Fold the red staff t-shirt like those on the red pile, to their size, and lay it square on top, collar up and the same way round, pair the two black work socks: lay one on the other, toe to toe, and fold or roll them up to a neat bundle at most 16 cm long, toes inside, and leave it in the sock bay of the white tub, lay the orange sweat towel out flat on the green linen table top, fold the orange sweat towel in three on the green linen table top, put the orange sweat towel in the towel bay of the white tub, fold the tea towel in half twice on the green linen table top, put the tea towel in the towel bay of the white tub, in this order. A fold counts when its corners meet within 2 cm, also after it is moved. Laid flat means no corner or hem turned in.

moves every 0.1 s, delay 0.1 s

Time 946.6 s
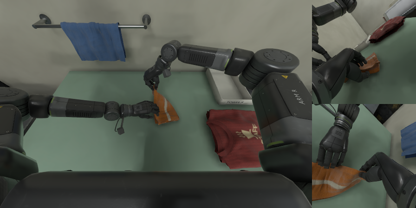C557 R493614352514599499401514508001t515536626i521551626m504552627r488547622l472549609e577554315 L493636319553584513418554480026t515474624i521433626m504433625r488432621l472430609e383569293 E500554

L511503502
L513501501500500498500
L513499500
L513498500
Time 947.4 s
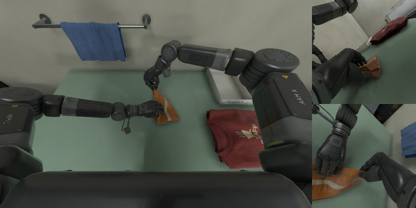C557 R493614352514599499401514508001t515536626i521551626m504552627r488547622l472549609e577554315 L501637321557581514421559481026t515474624i521433626m504432625r487432621l472430609e389574297 E500554

L501499495t500499500i499500500m500501500l500501500
L502499493i500501500r500501500l500501500
L502498491t500496499i500503499r500506500l500506500
L503499490t501491498i500506498m500502499r500506500
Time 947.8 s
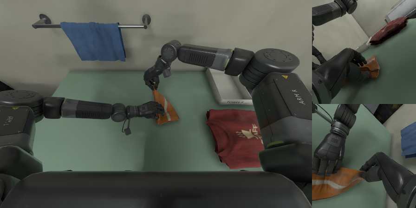C557 R493614352514599499401514508001t515536626i521551626m504552627r488547622l472549609e577554315 L501637320557581514421559481025t515473624i521434626m504433625r488433621l472431609e388575295 E500554

L503498490500500501500t502486497i499508498m500504499r500505500
L504499490t502483495i499509498m500505498
L507497487500502501500t502484494i500509497m500506498r500502500l500502500e495536474
L504498489500501501500t501490496i500506498m500505499r500503500l500503500e496546464
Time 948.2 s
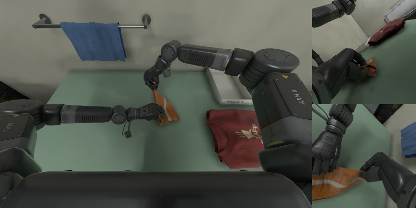C557 R493614352514599499401514508001t515536626i521551626m504552627r488547622l472549609e577554315 L502637316557581514421558481003t516459621i520442623m504438624r488439621l472437609e386582291 E500554

L501500491500499502500t500494498i500505499m500503500
L499501493t500496499i500504499r500502500l501503500
L501500494500499501500t500499500i500504499r500502500l501503500
L502500496500500501500t500502502i500502500m500500501r500502500
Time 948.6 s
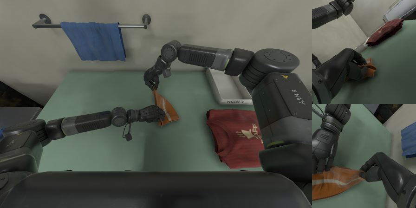C557 R493614352514599499401514508001t515536626i521551626m504552627r488547622l472549609e577555315 L503637313555582514420557481001t515457620i521442624m504441624r487442622l472439609e385596279 E500554

Lt500504502i500501500m500499501r500502500l500502500
Lt500505502i500500501r500502500l500502500
Lr500502500l500502500
Lt500503501
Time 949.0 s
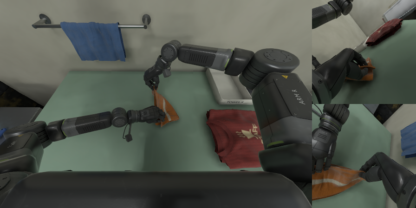C557 R493614352514599499401514508001t515536626i521551626m504552627r488547622l472549609e577554315 L503637313554583513419556481005t515461622i521443624m504440625r487444622l472442610e385597278 E500554

Lt500503501l500501500
Li500499500
Ll500501500
Lt500501501
L500499499m500500501
L500499498500500502500i500499501r500498500l500497500
L499499498t500499500
L499499498499500503500t501490497i500504499m500502499r500501500l501500500
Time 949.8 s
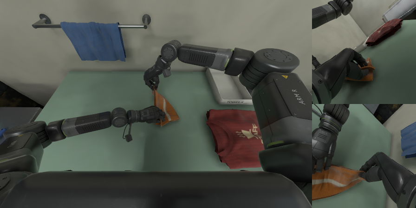C557 R493614352514599499401514508001t515536626i521551626m504552627r488547622l472549609e577554315 L503637313554583514419555481010t515466624i521441625m504440625r487445622l472443609e385598277 E500554

Lt502480493i499510496m501505498l500502500
L499499498499500503500t504472488i499514494m501508497
Li499513495
Lm500505498r500501500l500501500
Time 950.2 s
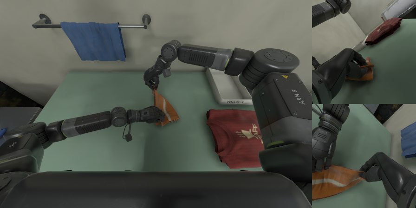C557 R493614352514599499401514508001t515536626i521551626m504552627r488547622l472549609e577554315 L502637312551585513418553480000t515458623i521443625m504443624r487446622l472443610e385598277 E500554

Lt503477489i499515495l501502500
Li500515494m500506498r500502500
L501498499500500501500i500516494
L501496499500501502500t504477489l500501500
L501492497499501504500m500507497r500501500l500501500
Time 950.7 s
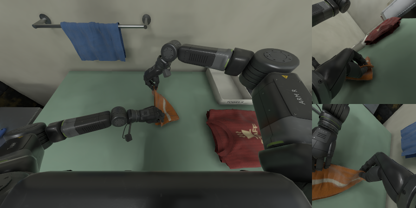C557 R493614352514599499401514508001t515536626i521551626m504552627r488547622l472549609e577554315 L502637312550586512417551480000t515456622i522444625m504444625r487447622l473445610e385599277 E500554

L502488496499502506500r500501500
L502485495498503508500t504477489l500501500
L502484496498503509500r500501500
L502484496498503509500
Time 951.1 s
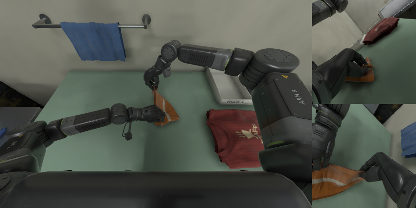C557 R493614352514599499401514508001t515536626i521551626m504552627r488547622l472549609e577554315 L502634311544589510413545482000t515455622i522444625m504444625r487448622l473446610e386598279 E500554

L502484495498503509500i498516493
L501486496499502508500
L501489496499502506500
hold
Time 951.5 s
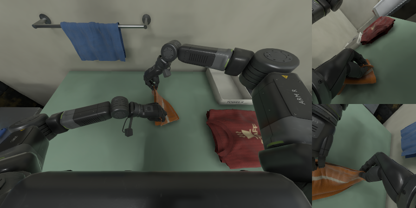C557 R493614352514599499401514508001t515536626i521551626m504552627r488547622l472549609e577554315 L502628309533594506407534484000t515455623i522444625m504444625r487449622l473447610e388595284 E500554

L500497498
L500499499500500501500
hold
hold
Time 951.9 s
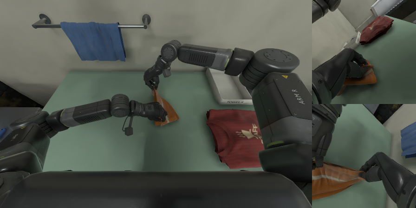C557 R493614352514599499401514508001t515536626i521551626m504552627r488547622l472549609e577554315 L502627309531595505406531485000t515455623i522444625m504444625r487449622l473447610e389594286 E500554

R502496500501500501500 L500495499500500501500
R504492500501499502500 L500490498500501502500
R508485501501498503500 L499481497500502504500
R511480502500498504500 L499475496499503507500
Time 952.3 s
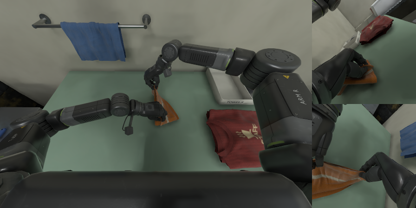C557 R493613352513599500401513507001t515536626i521551626m504552627r488547622l472549609e578554315 L502626309529596505406530485000t515455623i522444625m504444625r487449622l473447610e390593287 E500554

R514475502500498505500 L500469497499503509500
R516473502500498505500 L502466497499504510500
R517472501500499504500 L502464497499503509500
R517471501500499503500 L503464497499503508500
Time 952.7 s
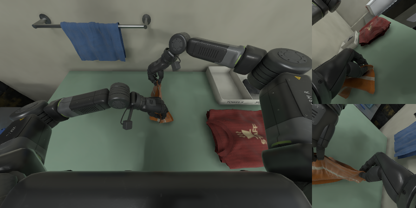C557 R497606353508600500400508505000t515536626i521551626m504552627r488547622l472549609e583553313 L501617308521598503403521488000t515455623i522444625m504444625r487449622l473447610e393587294 E500554

R516471501500500502500e512488494 L504465497499501507500
R516471501500500502500e513487493 L507465497499501506500
R516472500500500502500 L510466497499500505500
R516473500500500502500 L513467497499500504500
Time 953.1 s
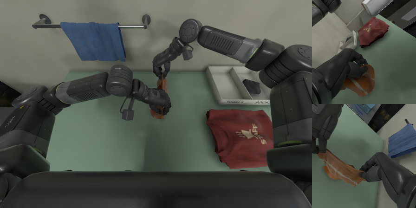C557 R503595354504600501400504504000t515536626i521551626m504552627r488547622l472549609e588549310 L502604307511599502401511491000t515455623i522444625m504444625r487449622l472447610e399577303 E500554

R516472500500500502500 L515466498500500504500
R516472500500500502500 L515467497500500505500
R516471500 L515467498500500505500
R515471499500500501500 L515467498500500504500
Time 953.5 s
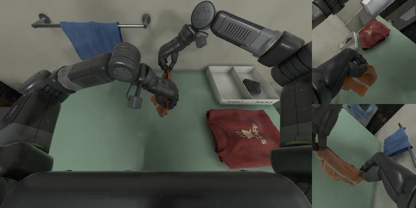C557 R510583354501600501400500504000t515536626i521552626m504552627r488547622l472549609e593546307 L507589306504600501401504491000t515455623i522444625m504444625r487449622l472446610e408568310 E500554

R515471499e506488495 L515467498
R514472499e506486494 L514468498500500501500
R514471500 L514468498
R514471500 L515468499
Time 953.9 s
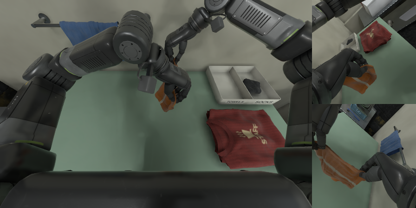C557 R516572354499600501400499504000t515536626i521552626m504552627r488547622l472549609e595541305 L513577306500600500400500491000t515455622i522444625m504444625r487449622l472446610e417558315 E500554

R514472500 L516469499
R514472499 L516469499
R514471499 L517469498
R515472499 L517469498
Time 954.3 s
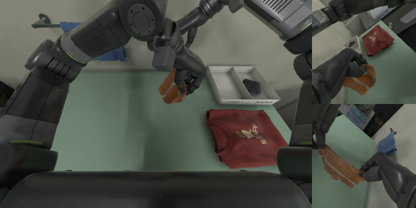C557 R521562354499600501400499504000t515536626i521552626m504552627r488547622l472549609e597537303 L519565306500600500400500491000t515455622i522444625m504444625r487449622l472446610e425550317 E500554

R515472499 L517469498
R515472499e500486496 L516469498
R514472499 L516470499e520476498
R515472499 L516470499e519475496
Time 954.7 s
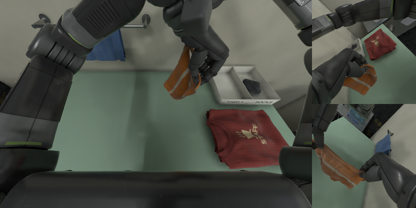C557 R527552354499600501400499504000t515536626i521552626m504552627r488547622l472549609e597533302 L526554306500600500400500491000t515455622i522444625m504444625r487449622l472446610e434541317 E500554

R515472499 L517469498
R515474499 L517470498
R514474499 L516471498
R513477499 L514475499
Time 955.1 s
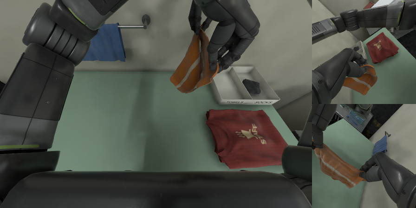C557 R533542354499600501400499504000t515536626i521552626m504552627r488547622l472549609e597529301 L533543306500600500400500491000t515455622i522444625m504444625r487449622l472446610e442532316 E500554

R509482499 L510481499
R505488499 L506487499e507487495
L502493498e502489496
R499497499
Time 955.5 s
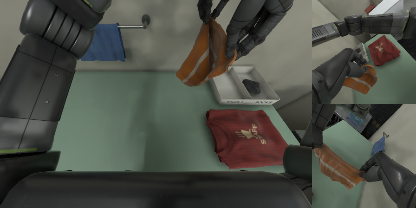C557 R538535354499600501400499504000t515536626i521552626m504552627r488547622l472549609e596526300 L537535306500600500400500491000t515455622i522444625m504444625r487449622l472446610e447527314 E500554

hold
hold
hold
hold
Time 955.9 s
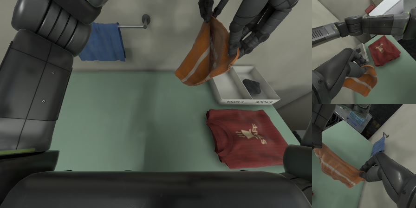C557 R538534354500600501400500504000t515536626i521552626m504552627r488547622l472549609e596525300 L538534306500600500400500491000t515455622i522444625m504444625r487449622l472446610e447525313 E500554

hold
hold
hold
hold
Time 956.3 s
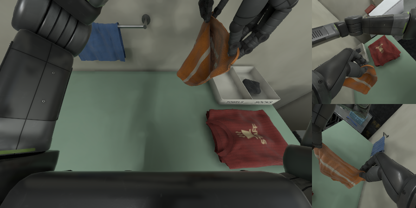C557 R538534354500600501400500504000t515536626i521552626m504552627r488547622l472549609e596526300 L538534306500600500400500491000t515455622i522444625m504444625r487449622l472446610e447525313 E500554

hold
hold
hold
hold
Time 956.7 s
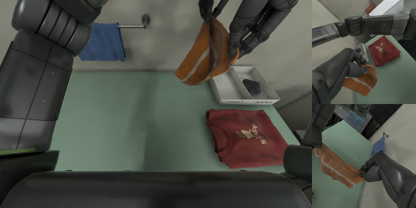C557 R538534354500600501400500504000t515536626i521552626m504552627r488547622l472549609e596526300 L538534306500600500400500491000t515455622i522444625m504444625r487449622l472446610e447525313 E500554

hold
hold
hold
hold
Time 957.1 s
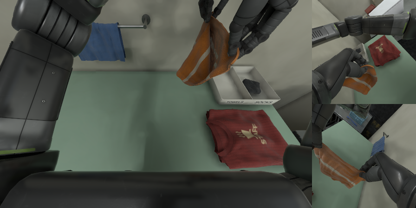C557 R538534354500600501400500504000t515536626i521552626m504552627r488547622l472549609e596526300 L538534306500600500400500491000t515455622i522444625m504444625r487449622l472446610e447525313 E500554

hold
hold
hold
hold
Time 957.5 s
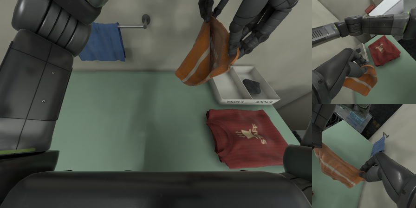C557 R538534354500600501400500504000t515536626i521552626m504552627r488547622l472549609e596526300 L538534306500600500400500491000t515455622i522444625m504444625r487449622l472446610e447525313 E500554

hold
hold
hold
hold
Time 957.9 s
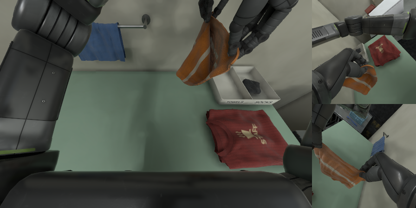C557 R538534354500600501400500504000t515536626i521552626m504552627r488547622l472549609e596526300 L538534306500600500400500491000t515455622i522444625m504444625r487449622l472446610e447525313 E500554

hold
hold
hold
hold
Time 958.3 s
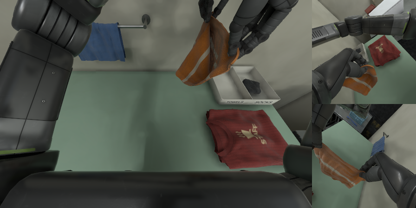C557 R538534354500600501400500504000t515536626i521552626m504552627r488547622l472549609e596526300 L538534306500600500400500491000t515455622i522444625m504444625r487449622l472446610e447525313 E500554

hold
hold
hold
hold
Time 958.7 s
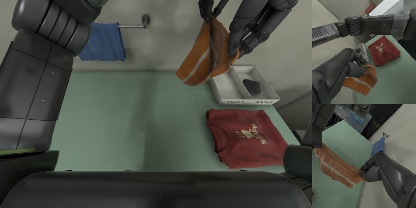C557 R538534354500600501400500504000t515536626i521552626m504552627r488547622l472549609e596526300 L538534306500600500400500491000t515455622i522444625m504444625r487449622l472446610e447525313 E500554

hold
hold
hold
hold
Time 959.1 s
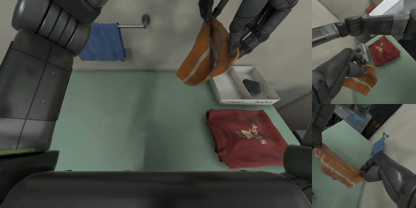C557 R538534354500600501400500504000t515536626i521552626m504552627r488547622l472549609e596526300 L538534306500600500400500491000t515455622i522444625m504444625r487449622l472446610e447525313 E500554

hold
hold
R499502499 L499502499
R499507499 L499507499
R498516499 L498515499
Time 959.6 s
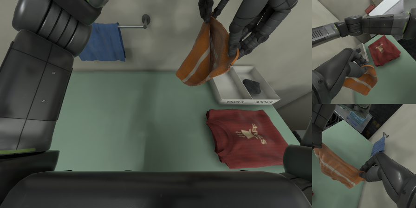C557 R538535354500600501400500504000t515536626i521552626m504552627r488547622l472549609e596526300 L538535306500600500400500491000t515455622i522444625m504444625r487449622l472446610e447525313 E500554

R498524499 L497522499
R497530500e511514497 L496528499
R496532500 L496531498
R495533499 L495532498
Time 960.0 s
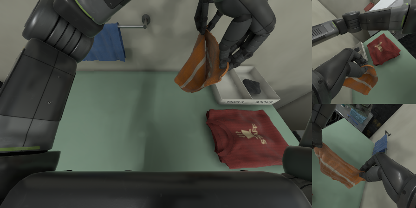C557 R537545354500600501400500504000t515536626i521552626m504552627r488547622l472549609e599530299 L537544306500600500400500491000t515455622i522444625m504444625r487449622l472446610e444530315 E500554

R494534498 L495532498
R494533499 L494531499
R493533499 L494531498
R491532499 L492530498
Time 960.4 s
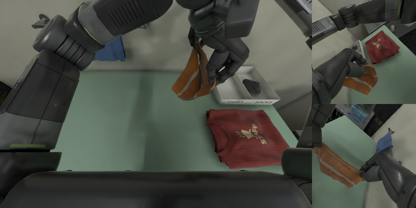C557 R536558354500600500400500504000t515536626i521552626m504552627r488547622l472549609e602537299 L536557306500600500400500491000t515455622i522444625m504444625r487449622l472446610e441538317 E500554

R488531499e502512501 L490530499
R486531499e501510503 L488530499e485516501
R484531499 L486530499
R483531499 L484528498
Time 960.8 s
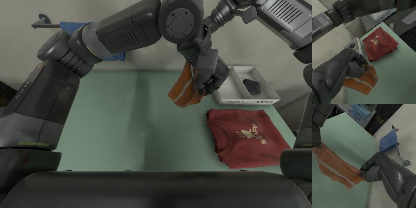C557 R532569354500600500400500504000t515536626i521552626m504552627r488547622l472549609e603542299 L533568306500600500400500491000t515455622i522444625m504444625r487449622l472446610e436546318 E500554

R482531499 L483529498
R482530500 L483528499
R481530500 L483528499
R481529499500500497500e490507508 L483528499500500499500
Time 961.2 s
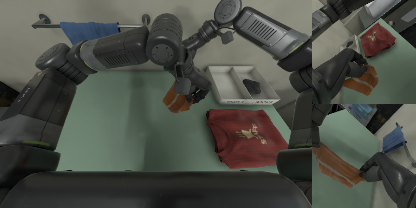C557 R525583354500600500400500504000t515536626i521552626m504552627r488547622l472549609e602547301 L526581306500600500400500491000t515455622i522444625m504444625r487449622l472446610e429553318 E500554

R481529499500500494500e485503511 L482529498500500497500
R481529499500500492500e483502512 L482528498501500495500
R480530499500500491500 L481528498501500493500
R479530499500500491500 L482528499501500492500
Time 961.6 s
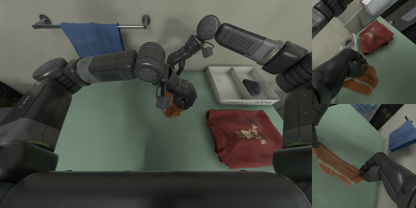C557 R518595354507600500400507504000t515536626i521551626m504552627r488547622l472549609e597550305 L520592306504600501401504491000t515455622i522444625m504444625r487449622l472446610e420562315 E500554

R479528500500500491500 L482528499501500492500
R479529500500500492500 L481528499501500492500
R480529499500500492500 L480528498501500492500
R480529499500500491500e473503512 L480527498501500492500
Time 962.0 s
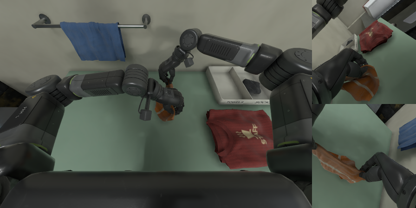C557 R511607354519598499402519504000t515536626i521551626m504552626r488547622l472549609e589552310 L514603306515599501402515491000t515455622i522444625m504444625r487449622l472446610e408573309 E500554

R480528499500500489500 L480526498501500492500
R479528500501500488500 L479525499501500493500
R479529499500500488500 L478525499501500493500
R480530500500500488500 L477524500501500493500
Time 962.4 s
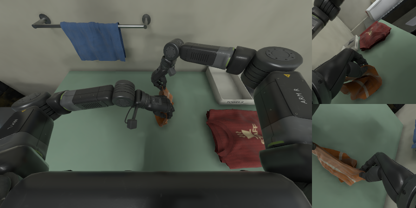C557 R504618354533594499406533504000t515536626i521551626m504552626r488547622l472549609e577553315 L506613306525597503404525491000t515455622i522444625m504444625r487449622l472446610e395582299 E500554

R480530500500500488500 L476523500501499493500
R481528499500499488500 L477521500500499494500
R483524499500499490500 L479519500500500494500
R488518499501500492500 L484514500501500496500
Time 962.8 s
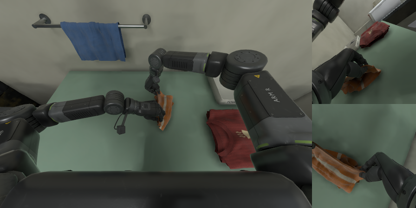C557 R497629354548588498412548503000t515536626i521551626m504552626r488547622l472549609e562557318 L498622307534594503406534491000t515455622i522444625m504444625r487448622l472446610e385585287 E500554

R493512500501500495500 L490508500501500497500
L496503499
hold
Re498497501
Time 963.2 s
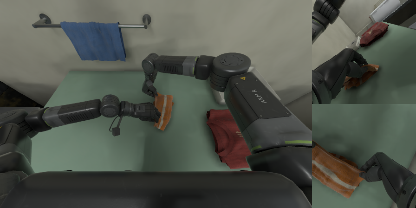C557 R495634354553585499415553503000t515536626i521551626m504552626r488547622l472549609e554560319 L494626307538593504408538491000t515455622i522444625m504444625r487448622l472446610e381585282 E500554

R501499499
hold
hold
hold
hold
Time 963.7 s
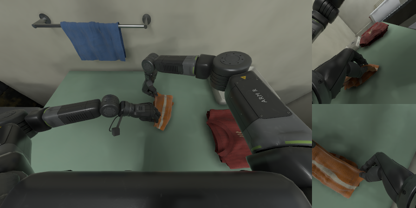C557 R494634354553585499415553504000t515536626i521551626m504552626r488547622l472549609e554559319 L494625307538593504408538491000t515455622i522444625m504444625r487448622l472446610e380585282 E500554

Rt503532486i498483492m500491495r500501500l500501500
R502499500t502522492i499491496m500495497r500503500l500503500
R503498500t500504498i499503499m500505499r500510501l500509501
R504497499t499504499i499501499m500502499r500506500l499505500
R504497499t499498499i499507500m500506499r500507500l500507500
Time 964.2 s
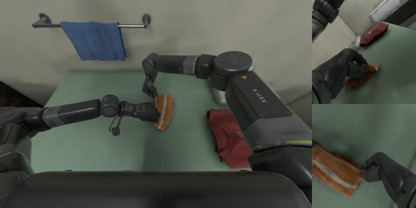C557 R495633354553585499415553504003t516537625i521555626m504555626r488553622l472555609e554559319 L494625307537593504408538491000t515455622i522444625m504444625r487448622l472446610e380585282 E500554

R504497499t499499499i500502499m500502499r500503499
R504497499t499493499i500508498m500508499r500508500l501508500
R503497499t500491500i500508499m500508500r500508500l500507500
R502498499i500507500r500508500l500508500
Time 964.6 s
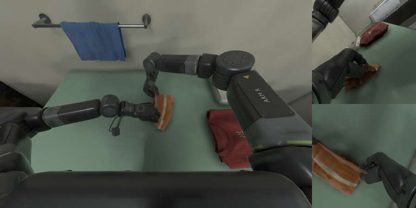C557 R496633354553585499415553504013t515533624i521561624m504561625r488561622l472562609e555558319 L494625307538593504408538491000t515455622i522444625m504444625r487449622l473447610e380585282 E500554

Rr500504500
Rt500499500
hold
Ri500499500
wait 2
R500499499500500498500
